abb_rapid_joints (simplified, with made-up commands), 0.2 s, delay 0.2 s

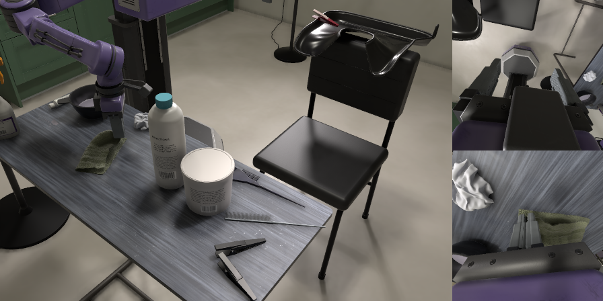R joints 133 102 40 103 48 102 -72, 388 -530 779, -1 0 -100, 71 -70 0, 4. L joints 141 -7 41 64 10 -97 70, 529 -17 1046, 0 0 -100, 0 -100 0, 94. Torso joints 655. Camera 1165 -1053 1430, -48 61 -62, 78 62 1
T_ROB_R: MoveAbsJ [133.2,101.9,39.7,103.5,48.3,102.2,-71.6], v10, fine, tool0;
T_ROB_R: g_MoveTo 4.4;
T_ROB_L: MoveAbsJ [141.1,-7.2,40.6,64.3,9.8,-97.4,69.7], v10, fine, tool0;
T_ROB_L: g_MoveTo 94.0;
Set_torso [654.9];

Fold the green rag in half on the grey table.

T_ROB_R: MoveAbsJ [133.7,101.0,36.2,102.5,50.2,97.9,-69.1], v80, fine, tool0;
T_ROB_R: g_MoveTo 4.1;
